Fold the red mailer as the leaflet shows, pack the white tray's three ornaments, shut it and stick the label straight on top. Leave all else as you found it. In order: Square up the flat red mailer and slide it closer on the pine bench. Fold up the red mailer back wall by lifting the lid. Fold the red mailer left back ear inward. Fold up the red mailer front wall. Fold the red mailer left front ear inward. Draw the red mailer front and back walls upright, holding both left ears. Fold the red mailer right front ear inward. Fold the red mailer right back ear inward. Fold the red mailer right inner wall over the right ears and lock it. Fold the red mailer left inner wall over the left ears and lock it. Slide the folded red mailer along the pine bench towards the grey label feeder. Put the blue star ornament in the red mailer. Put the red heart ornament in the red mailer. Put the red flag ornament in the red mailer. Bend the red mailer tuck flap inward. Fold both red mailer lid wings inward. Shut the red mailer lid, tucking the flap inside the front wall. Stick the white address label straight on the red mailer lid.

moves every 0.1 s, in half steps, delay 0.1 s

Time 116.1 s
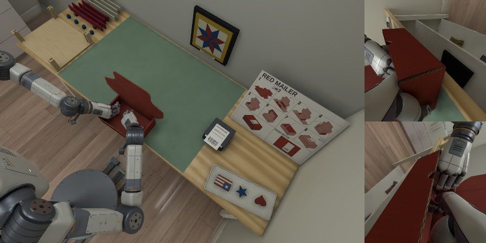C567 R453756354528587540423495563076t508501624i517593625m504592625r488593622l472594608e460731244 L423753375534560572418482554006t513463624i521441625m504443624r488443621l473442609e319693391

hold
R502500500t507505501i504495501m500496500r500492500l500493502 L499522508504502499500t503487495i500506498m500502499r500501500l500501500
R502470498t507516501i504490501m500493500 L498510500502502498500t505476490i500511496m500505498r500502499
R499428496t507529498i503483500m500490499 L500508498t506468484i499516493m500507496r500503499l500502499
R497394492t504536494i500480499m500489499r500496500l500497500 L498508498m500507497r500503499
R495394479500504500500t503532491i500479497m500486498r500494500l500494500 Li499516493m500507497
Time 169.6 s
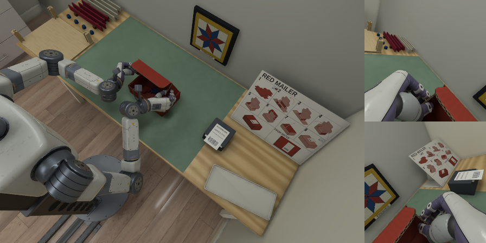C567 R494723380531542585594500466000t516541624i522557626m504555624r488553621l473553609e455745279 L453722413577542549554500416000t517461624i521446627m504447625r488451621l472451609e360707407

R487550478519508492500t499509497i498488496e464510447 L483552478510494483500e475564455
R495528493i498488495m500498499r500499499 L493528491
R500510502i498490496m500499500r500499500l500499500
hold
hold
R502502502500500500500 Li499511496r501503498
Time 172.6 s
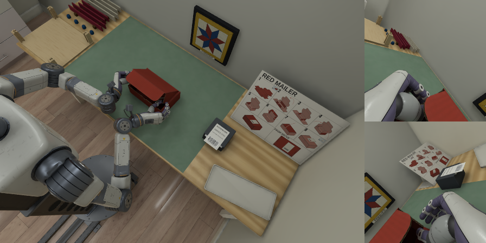C567 R488730368536531588593500462016t515531624i521562625m504562626r488562621l473565610e444747260 L450729410578530555558499418000t516462624i522448626m504448625r488449621l472451609e355720399

R544480439485486494500t500488500i500512500m500512500r500510500l500512500e564464421
R540470455481482492500t500483500i500517500m500517500r500517500l499516500e574460439
R529450477473474491500m500514500l500515500e591454465
R523418495461464487500m500508500e627438488
R520398502454454484500e651416505
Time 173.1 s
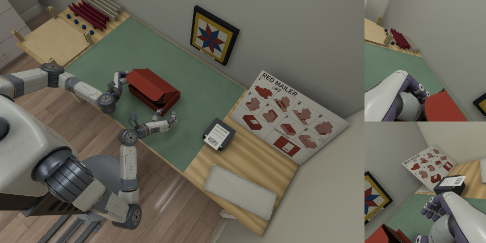C567 R494725357527541587596492474045t515517624i521577625m504577626r488577621l472579610e459740245 L450729410578530555558499418000t515462625i522448626m504448625r488449621l472451609e355720399

R517404508450452482500e647402516
R508426515452454484500
R495448528454456484500
R476466547453456486500
R457476571452454484500
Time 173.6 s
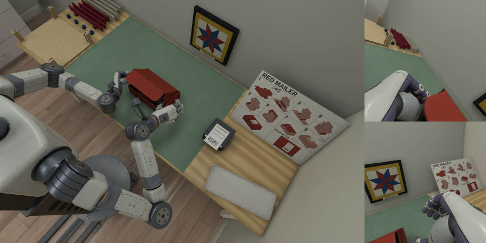C567 R496706359505570572596477516050t515514624i521579625m504579626r488579621l473582610e489720250 L450729410578530555558499418000t515462625i522448626m504448625r488449621l472451609e355720399

R438480589450450484500
R423484597450450484500
R413492598452452484500
R407504595458458485500e492462658
R415514584463464487500 Lt499493498i499506498m500501500
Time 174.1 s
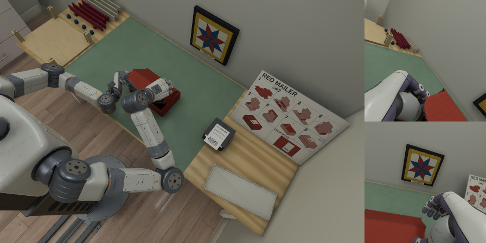C567 R481703377494592538578481560050t515514624i521579625m504580626r488579621l473582610e498711283 L450729410578530555558499418000t515462625i522448626m504448625r488449621l472451609e355720399

R432520564473474491500 Lt499500500i500499500m500501500r500501500
R455530541483482494500 L495508489t500502500i500498500m500498500r500498500l500498500e491510491
R477542521 L477510471t500504500i500496500m500495500r500496500l499495500e477532473
R495540505 L461508459t500509499i500488500m500491500r500490500l499486501e462546463
L454504462t500506499i500487499m500491500l500489500e456546462
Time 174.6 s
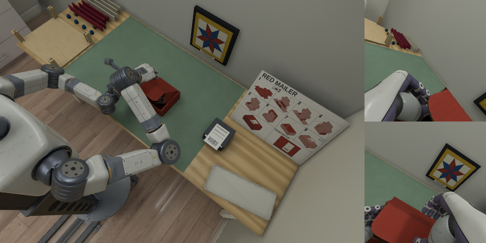C567 R467709390496599516563490577050t515514624i521579625m504580626r488579621l473582610e493707303 L448730408578530554557499418004t515464625i522445626m504446625r488448621l472449609e354723397

R500508498500500500500 L445494485502504502500t500503499i499492499m500495500r500492500e437534472
Rm500499499 L430486513499510506500i499499499l501495499e403524482
L427482533499516508500t500493500i500506500m500504501r500504500l501506500e384512490
L443486537501522510500t500494500i500505500r500504500l501505500e391500499
Rt500501500m500499500r499501500 L476494543500534514500i500505500m500505500e409474521
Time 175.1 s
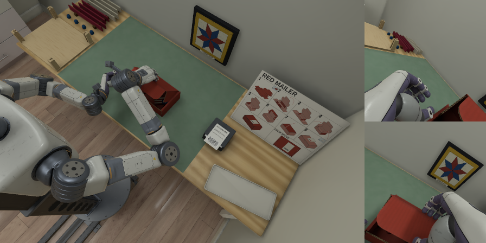C567 R466712390495599517562490577051t515514624i521579625m504580625r488580621l473582610e493708302 L434728406580534550553501415016t515469624i521436625m504438625r488438621l472437609e336730391

L504498561500548520500t500496500i500506500m500506500r500504500l500505500e417440550
Rm500498500r499500501 L524500580499558526500t500496500m500506500r500504500l500505500e427410571
L539502592499564528500i500506500m500506500r500504500l500504500e446394578
L555506594498564530500t500496500i500506499r500504500e477396572
Rr501500500 L571508595496562530500t500496500r500504500e512404566
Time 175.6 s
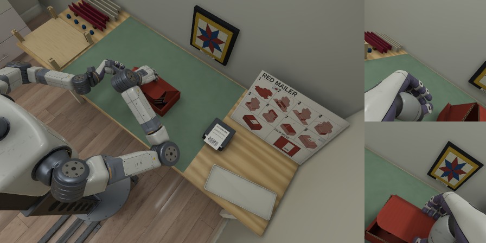C567 R466712390495599517563490577051t515514624i521580625m504580625r487580622l473582610e493709302 L435729419586548517516507402000t515461624i521445626m504447626r488445621l472447609e318716402

L583512591497556528500t500498499i500502499m500502499e549414561
L596516585497550526500t501493498i499504499m500503499e581418559
L602520573499546522500t501488495i499507497m501504498e602420551
L602522557500542520500t501490497i499507498m501502499
Rm500498500 L588522537500536514500t500498499i500503499m501500500
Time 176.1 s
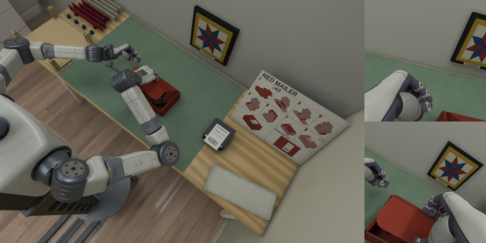C567 R466712390496599516563490577050t515514624i521580625m504580625r488580622l473582610e493709302 L454733438573565480471503404000t515458624i521448625m504451625r488449621l473447609e329696416

Rm500498501 L571520513501530510500
L566524486501528506500
Rt500501500 L576528459501528504500m499500500
L590534439500528502500
L596538427500526500500
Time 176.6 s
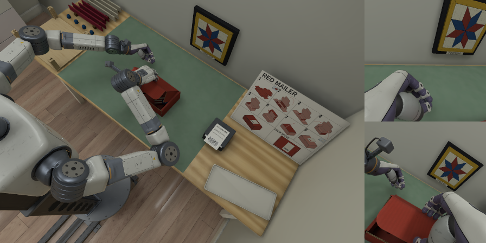C567 R466712390496599517563490577050t515514624i521580625m504579626r488580622l473582610e493709302 L472739438560570462446500416000t515459624i521448625m505450625r488449621l473447609e351685418

L584536428500524500500
L562534437502520500500e563536466
Rm500498499 L538524456502514500500e539522477
L517514478500508500500e518508488
Rm500499499 Le504502497
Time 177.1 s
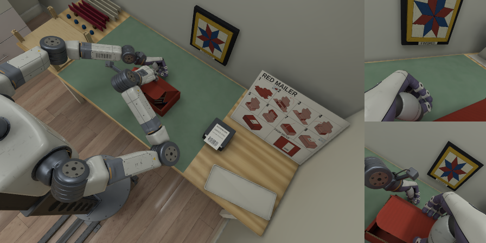C567 R467712390496599517563490577050t515514624i521580625m504579626r488580622l473582610e493709302 L489746423552571452432500427000t515459624i521448625m504450625r488449621l473447609e369692411

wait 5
Rm500499500
Rt501500501
hold
hold
R495508495502500498500 L495500493
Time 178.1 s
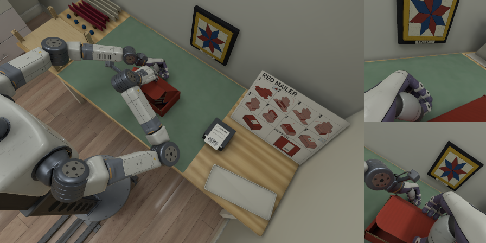C567 R467712390495599517563490577050t515515625i521580625m504579625r488580622l473582610e493709302 L489747422551570451431500428000t515459624i521448625m504450625r488449621l473447609e370692411

R491518491504500497500 L490502487502500500500
R491528491511500491500t500500499 L489502489
R495532495518500486500 L495500493
R500538502522500483500
R505546507525500481500m500499501
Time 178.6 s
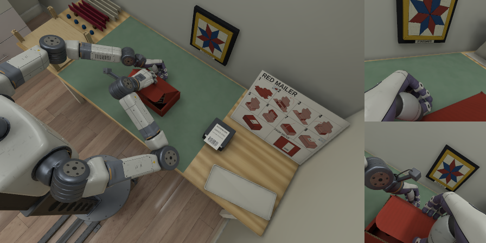C567 R466716389502597525562479576051t515513624i521580625m504580625r488580622l473582610e493712298 L488747420551571451431500428000t515458624i521448625m504450625r488449621l473447609e368691412

R510552513518500486500
R514556518511500491500
R512556516511500491500t500503500m500498500
R505558507516500488500t500504500r499499499
R497554494520500482500e488528454
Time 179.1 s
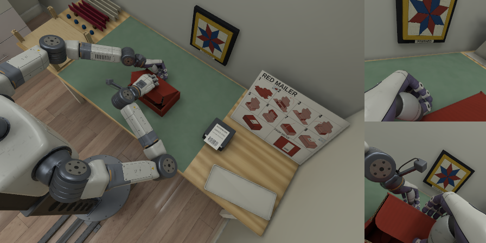C567 R468727392512592537558463572053t515512624i521580625m504580626r488580622l473582610e491718290 L488747420551571451431500428000t515458624i521448625m504450625r488449621l473447609e368691412

R490548487522500483500t500504500m500498500e486526454
R491532489518500488500t500505500
R497518496509500495500r501500501
R500508500t500504500m500497499l500497500
Rt500507500i499497500l500495500
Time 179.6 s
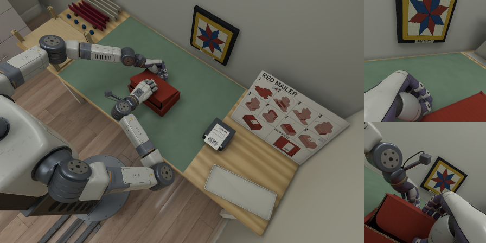C567 R467733391521585549554448567053t515513624i521580625m504581626r487581622l473582610e489723282 L488747420551571451431500428000t515458624i521448625m504450625r488449621l473447609e368691412

Rt500508500i499496500r500498500 Li500502499
R500506500493500505500t500504500i500498500m500498500r500499500l499500500
R500502500484500512500t500499500i501500500m500500501r500499500l500504500
R500502500475500519500t500497500i501502500m500502501r500502500l500505500
R498506498471500525500t500496500i500504500m500503500r500504500l501506500 Li499503499
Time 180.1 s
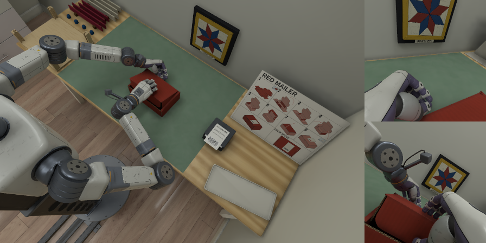C567 R467733390517588544556454569056t515511625i521581625m504583626r488582622l473580610e489722283 L488747420551571451431500428000t515458623i521448625m504450625r488449621l473447609e368691412

R497512496469500524500t500500499i500502500m500501500r500502500l500503500
R495520493469500526500t500498500i500503500m500501500r500503500l501501501
R493528491467500526500t500494500i500507500m500504500r500507500l500504500
R491528491469500526500r500508500l500505499e501490524
R491528489469500524500t500492500i499509500m499507500r500509500l499510497
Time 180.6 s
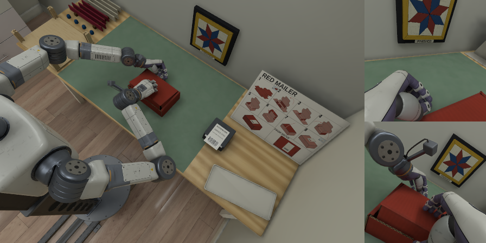C567 R465735388500597523562482577068t515506624i522588626m504591625r488589622l473586610e490719289 L488747420551571451431500428000t515458623i521447625m504450625r488449621l473447609e368691412

R491524491469500524500i499505500r500504500
R493518491473500521500
hold
Rm500497501l500502499
Rm500494502
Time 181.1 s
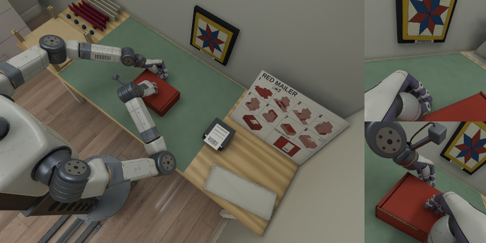C567 R463737386487599507563503578083t515500624i521594626m504601624r488595622l472594607e490717294 L488747420551571451431500428000t515458624i521448625m504450625r488449621l473447609e368691412

Rm500493502
R498510498t500497500i500503500m499495502r500503500l499505498
R498492498m499494502l499505498
R498472498t500506500i500494500m499491501r500495500l500494502 L501500504
R505456495500500502500t500512500i500489500m500487500r500489500l500489503 L506494519
R514448488505500495500i500489500m500489499l500490503 L508486535r500499500
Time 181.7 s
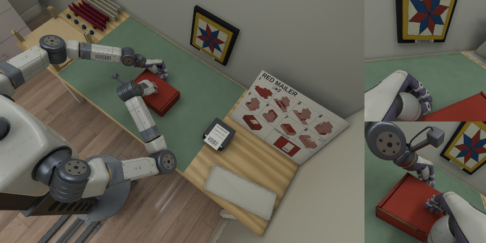C567 R463734386487599505563504578078t515500625i521593626m503594626r488594622l473593608e490717295 L488747420551571451431500428000t515458624i521448625m504450625r488449621l473447609e368691412

R532446472516500484500t500511500i500489500m500488500r500489500l500487500 L494472546504504499500t501503500i500497500m500495500r500494501l499495501
R548444458528502473500t500511500i500489500m500488500r500489500l500489500 L473464551510510501500t500513501i500490501m500489501r500489500l498489501
R561452445534504466500t500510500i500489500m500488500r500488500l500490500e538480404 L450456558518520502500t500519501i500485501m500480501r500479501l499482500
R566462440537504464500t500510500i500488500m500488500r500488500l500490500e534478385 L438452557524528503500t500517501i500483500m500485500r500484500l501484499
R568476438537502462500t500509500i500489500m500489500r500489499l500495500e526478370 L439456549528532501500m500488499r500489500
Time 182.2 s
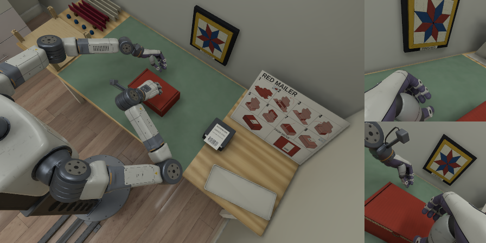C567 R473722378505597523562479575043t515517624i521576626m504576625r488576622l473575609e496713285 L483740432546575453425505434020t515472625i521437626m504436626r487434622l471434610e366691413

R570482436537502462500t500509500i500494500m500495500r500494499l500496500e517476361 L449464538528534501500l501494500
R575488431537504462500t500503500i500496500m500496500r500496500l500498500e508466352 L455472525528534503500r500498500
R582492428537504462500t500499500m500499500e501452349 L458476517528534503500
R586500422535502464500t500503499i500496499m500497499e493434348 L457478509530534504500
R589506416532502468500t500502500i501500500m500499500e489416360 L457480503528534503500
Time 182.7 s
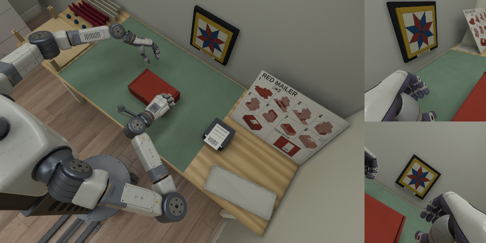C567 R492717363533580550551440561027t515524625i521566626m504567625r488567622l473569609e500705252 L470733439533586461410515459035t515478625i521428625m504428625r488427622l472425610e358689416

R588512410528502471500e489400382 L458482499528534503500
R582518405526502473500e491394408 L462486495528534503500
R579522403521502478500 L467488490528534503500
R577522403516502484500 L471488486528532503500
R575524402509500491500 L478488483528532503500
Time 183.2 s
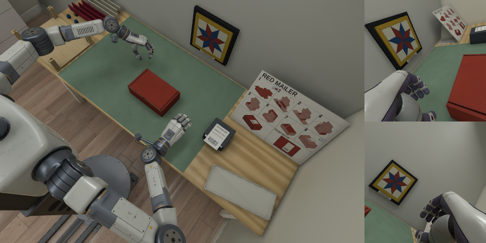C567 R512720341549559564537419546024t515527625i522566626m504566625r488567622l473569609e498682226 L461729439521594475402519490035t515478625i521428625m504428625r488427622l472425610e353686418

R569528402 L484488482528532503500
R567536402 L491488477528534503500
R562542409 L495488477528534503500
R559544431 L499490474528534503500e506482503
R554546454 L503490472528534503500e508482501
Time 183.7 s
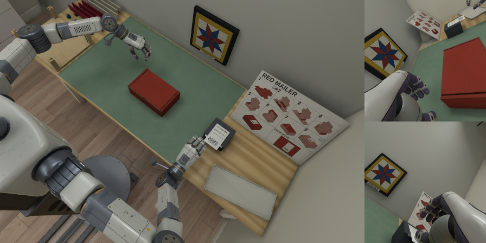C567 R528728319550556566534417544024t515527625i522566626m504566625r488567622l473569609e498661222 L457726435514599493403516520035t515478625i521428625m504428625r488427622l472425610e351683419

R555548479502502498500 L506492468528532503500e510482501
R553552493504502497500 L508494465528534503500e510486499
R538536501 L513494463528534503500e518482500
L517494464526532503500
L513496475518520502500
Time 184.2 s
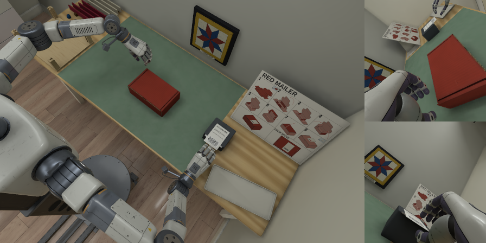C567 R540738315552554567533416542024t515527625i522566626m504566625r488567622l473569609e497670222 L459724428512599512413505548035t515478625i521428625m504428625r488427622l472425610e353679419

hold
L500500498
hold
hold
hold
R512510516507500495500t500501500i499499500r500497500l500497500
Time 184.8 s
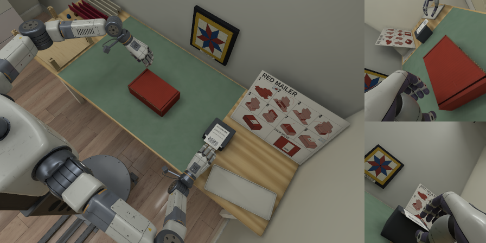C567 R540738315552554567533416542024t515527625i522566626m504566625r488567622l473569609e497670222 L460724426513598517416502554035t515478625i521428625m504428625r488427622l472425610e355678419

R521518529511500491500t500506499i499496499m500498499
R528520536511500491500t500503500i500497500m500497500
R526512531t500506498i500496499m500498499
R523506529t500499500i500501500m500501500
R517502524t500499500i500501500m500499500
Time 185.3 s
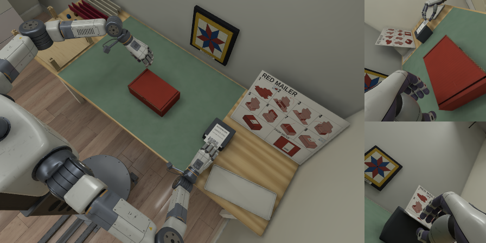C567 R545741321554547570529412537016t515532624i521563625m504564625r488564622l473566609e496682223 L460724426513598517416502554035t515478625i521428625m504428625r488427622l472425610e355678419

R512500516t500498501i500501501
Rm500499500
Ri500499500
Rt500504500i500493499m500495500r500494500l500495500
Rt500505500m500496500
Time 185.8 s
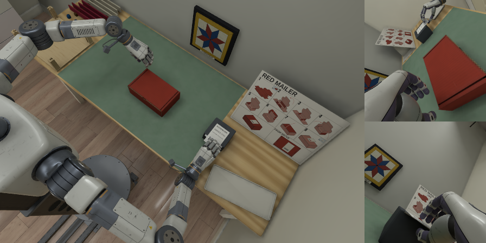C567 R547741324554547570529412537018t515530624i521563626m504563625r488564622l473566609e496685224 L460724426513598517416502554035t515478625i521428625m504428625r488427622l472425610e355678419

Rm500496500r500494500l500494500
Rt500504500i500496500m500495500r500494500l500494500
Rt500504500i500496500r500494500l500494500
Rt500504500i500499500m500495500r500494500l500494500
Rt500504500i500502500m501500500r500496499l500495500
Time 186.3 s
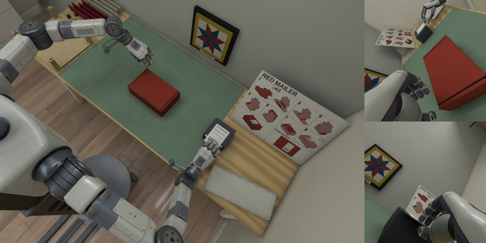C567 R547741324554547570529412537004t515537624i521556625m504556625r488554622l473557610e496685224 L460724426513598517416502554035t515478625i521428625m504428625r488427622l472425610e355678419

Rt500504500i500502500m500501500r500499499 L500500500
Rt500501500i500499500m500499500r500498499
Rt501506498i500495499m500496499
Rt501512495i499492497m500494497r501496498
Rt502516494i499491497m501493497r501495498
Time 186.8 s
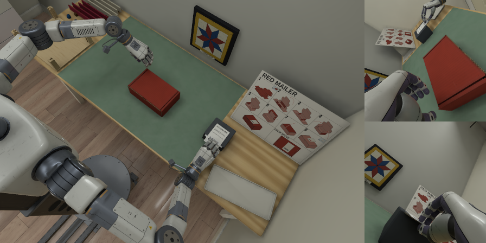C567 R546741324554547570529412537001t515540624i521556625m504556626r487554622l473552610e496685224 L460724426513598517416502554035t515478625i521428625m504428625r488427622l472425610e355678419

R500500500
R496492498t501513495i500492497m501493497l500499500
R495480493
R488462484502500500500i500492497m500493497
R483444478504500499500m500495498
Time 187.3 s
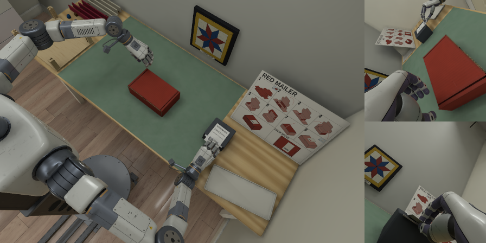C567 R546738324554547569529412537000t515543623i521554625m505553625r488552622l473552610e497683224 L460724426513598517416502554035t515478625i521428625m504428625r488427622l472425610e355678419

R479426473506500497500
R477416475507500495500
R472416478509500493500
R467422488509500493500
R466440500507500495500
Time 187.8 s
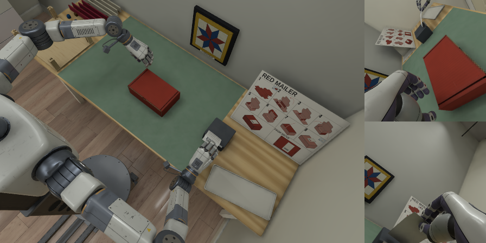C567 R540720318556541572526409532000t515543623i521554625m504553625r488549621l473552610e498664222 L460724426513598517416502554035t515478625i521428625m504428625r488427622l472425610e355678419

R464458512505500495500
R451476536504500497500
R434486560
R421494581
R420494591502500498500
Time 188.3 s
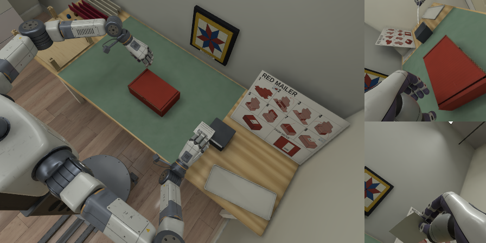C567 R529712326557537573523407529000t515543623i521554625m504553625r488549621l473552610e498661222 L460724426513598517416502554035t515478625i521428625m504428625r488427622l472425610e355678419

R420496595
R419496597
R419498597e488636545
R420500595e484632561
R424502589e481620570
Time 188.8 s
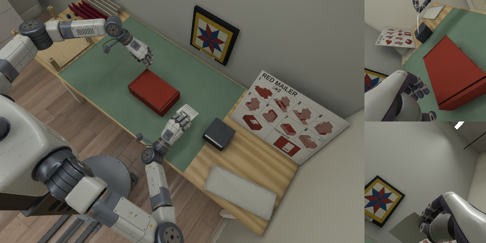C567 R510712348558536573523407528000t515543623i521554625m504553625r488549621l473552610e496690227 L460724426513598517416502554035t515478625i521428625m504428625r488427622l472425610e355678419

R429504582500500498500e477608574
R432506576
R432508574
R432510574502500500500i499491497m500495498
R434514574e463572586
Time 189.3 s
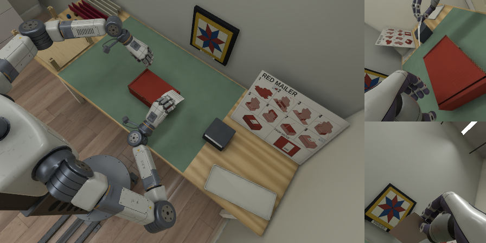C567 R493713367558536573522407528000t515543623i521554625m504553625r488549621l473552610e491716245 L460724426513598517416502554035t515478625i521428625m504428625r488427622l472425610e355678419

R434516576e461564588
R434520574e459554586
R434522574500500498500e453550583
R439520569e454540577
R458514547
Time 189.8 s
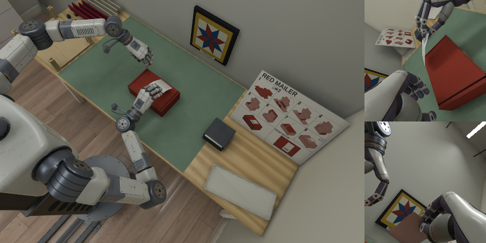C567 R478717385559535573522406527000t515543623i521554625m504553625r488549621l473552610e481731265 L460724426513598517416502554035t515478625i521428625m504428625r488427622l472425610e355678419

hold
hold
hold
hold
hold
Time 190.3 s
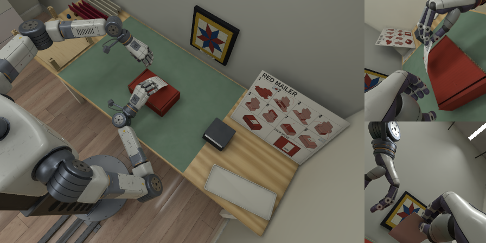C567 R474718389559535573522406527000t515543623i521554625m504553625r488549621l473552610e476734272 L460724426513598517416502554035t515478625i521428625m504428625r488427622l472425610e355678419

R500520504
R501538504 L505502495
R498548502 L529508463
R496544498500502502500 L555516428498500498500
R491542491498502504500 L573522402
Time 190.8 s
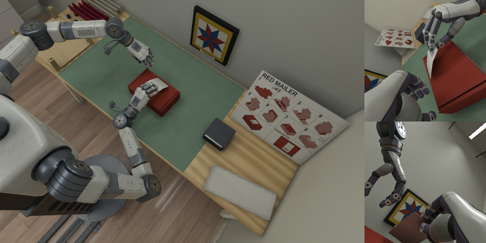C567 R474724389559535573521406527000t515543623i521554625m504553625r488549621l473552610e475735271 L463725422513598517416502554035t515478625i521428625m504428625r488427622l472425610e356678419

R490544485493500505500 L573526398
R488540484493500505500 L566530407e564506476
R490534487493500505500 L554532420
R493522493496500503500 L537532444
L520532468
